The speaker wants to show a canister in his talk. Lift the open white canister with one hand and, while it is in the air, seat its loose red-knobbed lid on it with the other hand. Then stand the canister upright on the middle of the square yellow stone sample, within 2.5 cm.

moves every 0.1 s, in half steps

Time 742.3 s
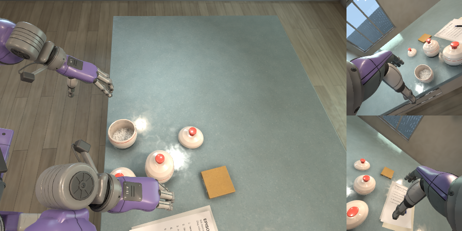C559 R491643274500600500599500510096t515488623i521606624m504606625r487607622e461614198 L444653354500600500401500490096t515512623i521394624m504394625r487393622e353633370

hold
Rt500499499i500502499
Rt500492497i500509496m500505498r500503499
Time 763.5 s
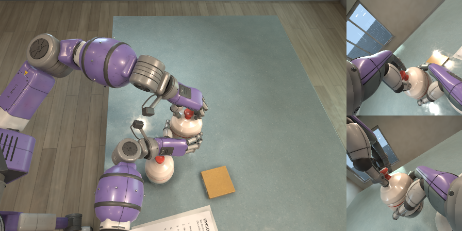C559 R520672336537545581591500459096t514488622i521603625m504602626r487599622e468652233 L520654338505599512400505500042t516482624i520424625m503425625r488428622e425621360

hold
Li500499500m500499500r500496500
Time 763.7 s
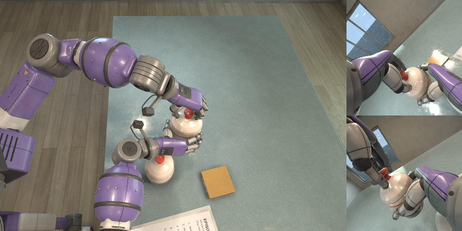C559 R520672336537545581591500459096t514488622i521603625m504602626r487599622e468652233 L520654338505599512400505500045t515484624i521424625m504424625r487424622e425621360

L498496499t500503500i500496500m500496500r500495500
R500496500500498500500 L498494499
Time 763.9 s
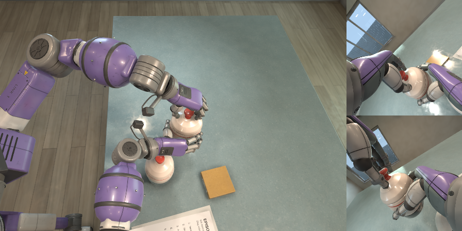C559 R520672336537545581591500459096t514488622i521603625m504602626r487599622e468652233 L520654338505599512400505500046t515483624i521423625m504423625r487422622e425621360

R501496498500496500500 L498488499
R501496498500492500500 L500484500
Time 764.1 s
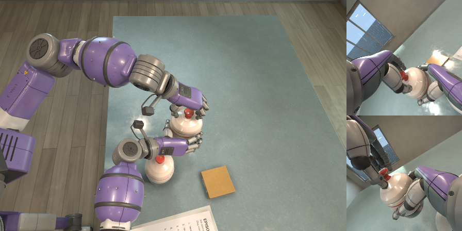C559 R520672336536546582592500460096t514488622i521603625m504602626r487599622e468652233 L520653338505599512400505500051t515486624i521420625m504420625r487420622e425621360

R503498495503490499500 L500476500
R507500490503488499500t500530502 L500472500
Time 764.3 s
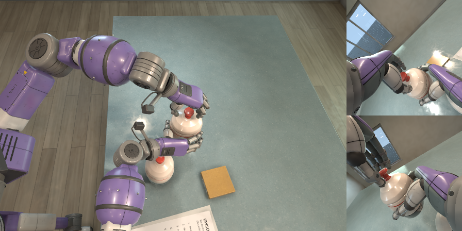C559 R520672336533545583593500463096t514488622i521603625m504602626r487599622e469652232 L520651338505599512400505500051t515486624i521420625m504420625r487420622e425620359

R518506481503486499500 L498468499
R530512470500486500500 L498468499
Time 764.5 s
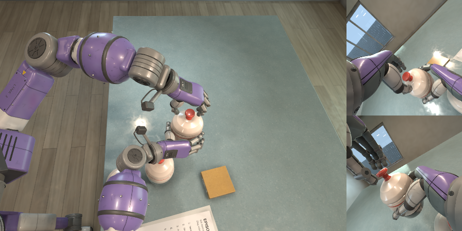C559 R521673334529544585595500468096t515487622i521603625m504602626r487599622e470653228 L520647338505599512400505500051t515486624i521420625m504420625r487420622e425619358

R548518455500486500500 L496470499
R559522443501486498500 L492474502
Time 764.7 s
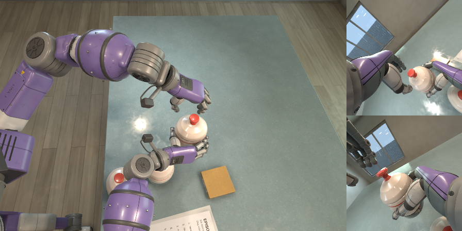C559 R525675331524545586596500473096t515487622i521603625m504602626r488599622e471654224 L520644338505599512400505500051t515486624i521420625m504420625r487420622e425617358

R571528432503486499500 L485478504
R574532427502486501500 L479480505
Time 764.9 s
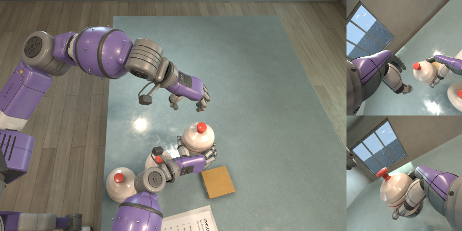C559 R530677326521544587597500477096t515488623i521603625m504602626r488599622e473656217 L519642338505599512400505500051t515486624i521420625m504420625r487420622e424617358

R576530428502486501500 L474482506
R572530431501486498500 L473486508
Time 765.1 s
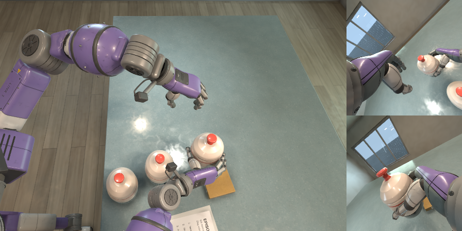C559 R540682317515544589599501483096t515488623i521603625m504602626r488599622e473657213 L516640339505599512400505500051t515486624i521420625m504420625r487420622e422616359

R569532436501486498500 L471486507
R560536442500488500500 L471488507
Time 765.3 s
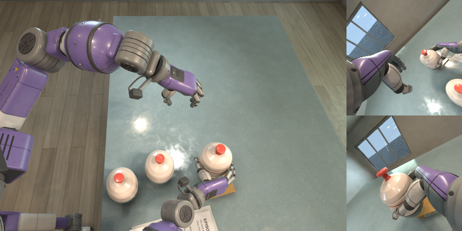C559 R547686310511544589599500488096t515488623i521603625m504602626r487599622e473657210 L513639340506599512400506500051t515486624i521420625m504420625r487420622e420616360

R545530456502492501500 L474488506
R532526468501496498500 L478490507
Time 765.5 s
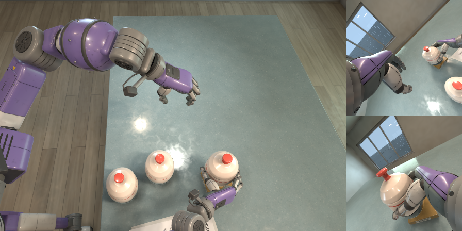C559 R552689305507543590600501491096t515488623i521603625m504602626r487599622e473654211 L511637340506599512400506500051t515486624i521420625m504420625r487420622e418616361

R517516485501498498500 L485494504
R509514494 L491496503
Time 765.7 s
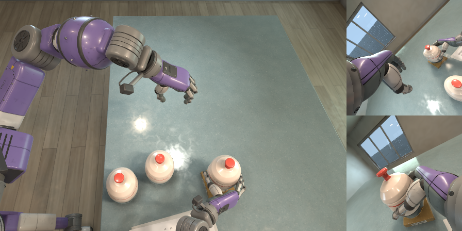C559 R554691303507543590600500492096t515488623i521603625m504602626r487599622e473654213 L509637341506599512400506500051t515486624i521420625m504420625r487420622e417616362

R503504499
hold
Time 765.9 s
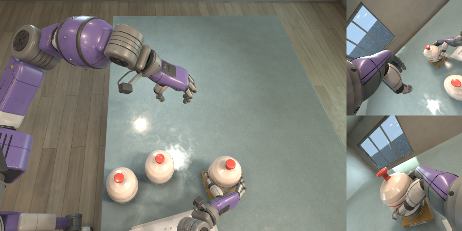C559 R555692303507543590600500493096t515488623i521603625m504602626r487599622e473654214 L509637341505599512400505500051t515486624i521420625m504420625r487420622e417616362

hold
hold
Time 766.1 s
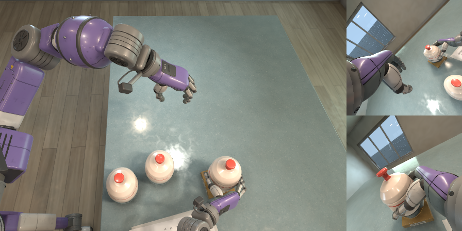C559 R555693303507543590600500492096t515488623i521603625m504602626r487599622e473654214 L509637341505599512400505500051t515486624i521420625m504420625r487420622e417616362

hold
hold
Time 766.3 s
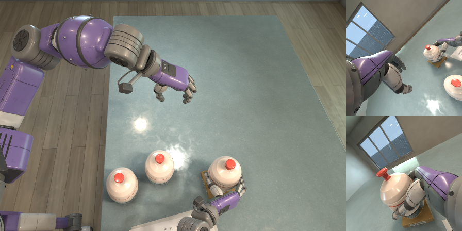C559 R555693303507543590600500492096t515488623i521603625m504602626r487599622e473654214 L509637341505599512400505500051t515486624i521420625m504420625r487420622e417616362

R498496499
hold
